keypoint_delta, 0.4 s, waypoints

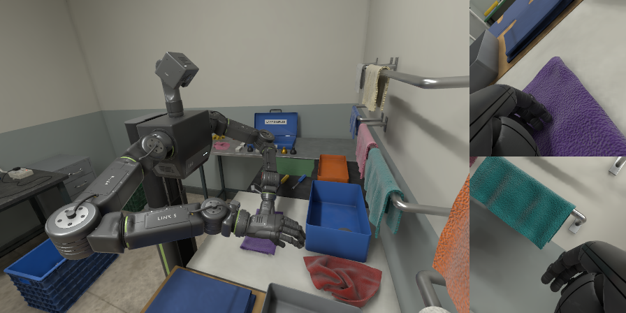R 101 405 418, 63 78 -4, 74 -62 -26, 44, tips 13 11 104, 18 67 105, 3 68 105, -11 68 102, -23 70 92. L 64 629 734, -1 100 -2, 33 2 94, 60, tips 13 -3 104, 18 -75 105, 3 -75 105, -10 -76 102, -23 -76 91. Base. Camera 1447, -4 38 93, 100 9 0

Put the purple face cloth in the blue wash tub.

R500500500504498499497503501t500500500i500500500m500500500r500500500 L500503500496499490503499511t500494500i500505500m500505500r500504500l500505500 B500500500
